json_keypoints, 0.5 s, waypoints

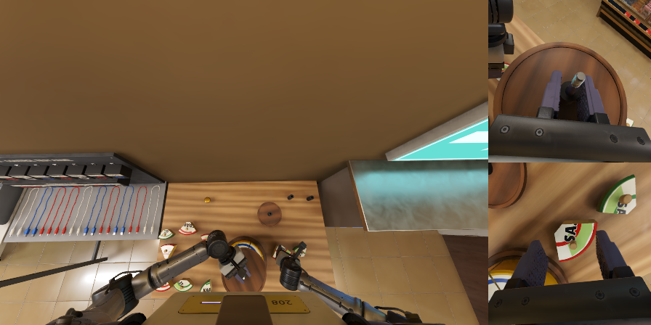R 90 -204 981, 29 -16 -95, -48 -88 0, 64. L 40 1 1135, -67 -55 -50, -64 77 0, 23. Base. Head 0 69. Camera 216 0 1878, 36 0 -93, 0 -100 0
{"right": {"points": [55.8, -184.9, 1094.2, 110.0, -166.8, 980.7, 70.2, -240.3, 980.7]}, "left": {"points": [120.1, 67.6, 1195.2, 26.3, 17.9, 1135.2, 53.9, -15.2, 1135.1]}, "base": [0.0, 0.0, 0.000], "head": [-0.001, 1.200]}

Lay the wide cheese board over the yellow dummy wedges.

{"right": {"points": [58.0, -184.8, 1093.9, 111.0, -165.9, 980.0, 70.8, -239.2, 979.8]}, "left": {"points": [119.9, 67.9, 1106.8, 33.5, 9.6, 1046.4, 46.6, -6.1, 1046.3]}, "base": [0.0, -0.1, 0.000], "head": [-0.003, 1.200]}
